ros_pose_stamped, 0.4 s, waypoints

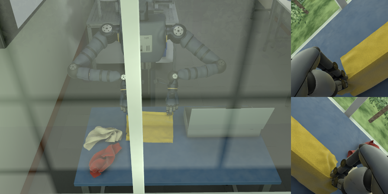R 458 -68 118, 0 0 -100, 99 15 0, 0, tips 15 38 124, 24 48 125, 7 48 125, -10 43 56, -22 42 51. L 444 172 118, 0 0 -100, -100 5 0, 0, tips 16 -39 125, 23 -49 125, 6 -46 125, -10 -43 56, -22 -42 51. Base. Camera 1815 107 1272, -80 -4 -60, -4 100 -2
right_pose: {position: {x: 0.4577, y: -0.0675, z: 0.1177}, orientation: {x: -0.652, y: -0.758, z: 0.002, w: 0.001}}
right_gripper: {position: 0.0000}
right_thumb: {thumb_x: 0.0149, thumb_y: 0.0385, thumb_z: 0.1245}
right_index: {index_x: 0.0244, index_y: 0.0479, index_z: 0.1249}
right_middle: {middle_x: 0.0066, middle_y: 0.0484, middle_z: 0.1250}
right_ring: {ring_x: -0.0098, ring_y: 0.0426, ring_z: 0.0557}
right_little: {little_x: -0.0218, little_y: 0.0417, little_z: 0.0510}
left_pose: {position: {x: 0.4445, y: 0.1721, z: 0.1184}, orientation: {x: 0.689, y: -0.725, z: -0.001, w: 0.001}}
left_gripper: {position: 0.0000}
left_thumb: {thumb_x: 0.0164, thumb_y: -0.0395, thumb_z: 0.1251}
left_index: {index_x: 0.0227, index_y: -0.0491, index_z: 0.1253}
left_middle: {middle_x: 0.0056, middle_y: -0.0465, middle_z: 0.1253}
left_ring: {ring_x: -0.0105, ring_y: -0.0431, ring_z: 0.0557}
left_little: {little_x: -0.0219, little_y: -0.0415, little_z: 0.0511}
base: {forward: 0.0000, left: 0.0000, turn_left: 0.000}

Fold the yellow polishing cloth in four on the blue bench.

right_pose: {position: {x: 0.5052, y: -0.0689, z: 0.1027}, orientation: {x: -0.652, y: -0.759, z: 0.001, w: 0.002}}
right_thumb: {thumb_x: 0.0189, thumb_y: 0.0672, thumb_z: 0.1111}
right_index: {index_x: 0.0192, index_y: 0.0347, index_z: 0.1187}
right_middle: {middle_x: 0.0044, middle_y: 0.0354, middle_z: 0.1169}
right_ring: {ring_x: -0.0101, ring_y: 0.0413, ring_z: 0.0570}
right_little: {little_x: -0.0212, little_y: 0.0410, little_z: 0.0513}
left_pose: {position: {x: 0.4938, y: 0.1699, z: 0.1037}, orientation: {x: 0.689, y: -0.725, z: 0.001, w: 0.000}}
left_thumb: {thumb_x: 0.0182, thumb_y: -0.0699, thumb_z: 0.1105}
left_index: {index_x: 0.0192, index_y: -0.0335, index_z: 0.1185}
left_middle: {middle_x: 0.0043, middle_y: -0.0336, middle_z: 0.1172}
left_ring: {ring_x: -0.0107, ring_y: -0.0435, ring_z: 0.0555}
left_little: {little_x: -0.0211, little_y: -0.0405, little_z: 0.0523}
base: {forward: 0.0003, left: 0.0000, turn_left: 0.001}
